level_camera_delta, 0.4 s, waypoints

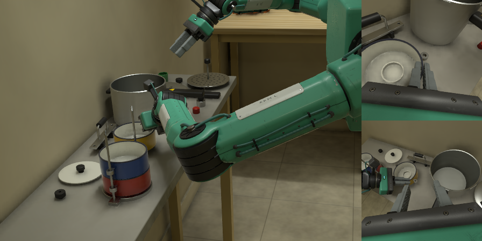R -42 448 1588, -73 65 -23, -30 0 95, 49. L -130 646 1470, -32 60 74, 91 -2 41, 6. Base. Camera 704, -3 39 92, 100 7 0

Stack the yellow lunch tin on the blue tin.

R500500500500500500500 L588376480499494500494 B500500500
